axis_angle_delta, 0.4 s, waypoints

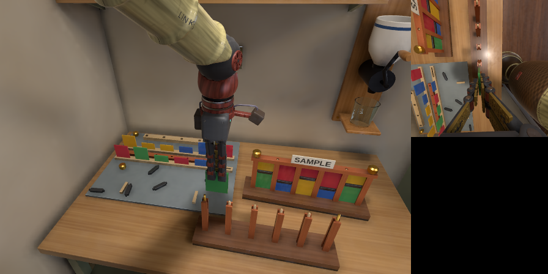R 473 55 1072, 0 0 -100, -87 -49 0, 4. Base. Camera 119 -228 1490, 61 55 -57, 66 -75 -2

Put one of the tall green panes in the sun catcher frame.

position: 0.0 -0.1 -1.0; rotation: -0.33 0.94 0.06 0.5; gripper: 0.0
base: 0.0 0.0 0.0
